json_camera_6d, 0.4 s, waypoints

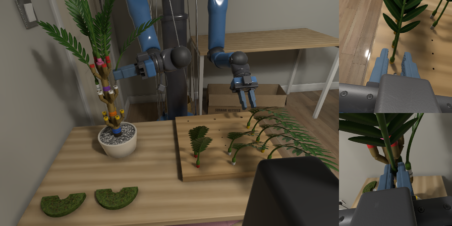R -174 -130 682, -95 28 -11, -24 -49 84, 10. L 320 -29 824, 7 93 -37, -100 7 -1, 26. Base. Camera 1264, -6 -84 -55
{"right": {"position": [-0.174, -0.130, 0.682], "rotation": [-0.180, -0.826, -0.534, -0.244, -0.488, 0.838], "gripper": 0.010}, "left": {"position": [0.320, -0.029, 0.824], "rotation": [-0.018, -0.366, -0.931, -0.997, 0.071, -0.009], "gripper": 0.026}, "base": [0.000, 0.000, 0.000]}

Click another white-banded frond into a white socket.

{"right": {"position": [-0.177, -0.128, 0.681], "rotation": [-0.182, -0.826, -0.534, -0.247, -0.488, 0.837], "gripper": 0.000}, "left": {"position": [0.319, -0.029, 0.824], "rotation": [-0.023, -0.368, -0.930, -0.998, 0.067, -0.001], "gripper": 0.026}, "base": [0.000, 0.000, 0.000]}
